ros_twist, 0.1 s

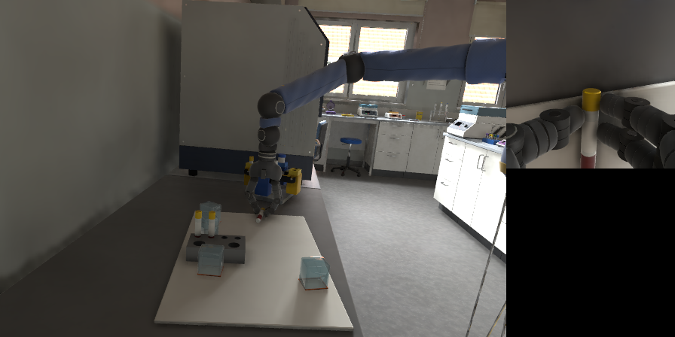R 809 -393 33, 1 0 -100, -97 25 -1, 12, tips 0 -17 176, 15 17 178, -15 17 178. Base. Camera 922 786 463, -6 -97 -24, -100 4 7

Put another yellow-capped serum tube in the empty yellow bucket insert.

twist: {linear: {x: -0.002, y: 0.000, z: 0.039}, angular: {x: 0.00, y: 0.00, z: 0.00}}
gripper: {position: 0.000}
thumb: {thumb_x: 0.000, thumb_y: 0.000, thumb_z: 0.000}
index: {index_x: 0.000, index_y: 0.000, index_z: 0.000}
middle: {middle_x: 0.000, middle_y: 0.000, middle_z: 0.000}
cmd_vel: {linear: {x: 0.000, y: 0.000}, angular: {z: 0.00}}
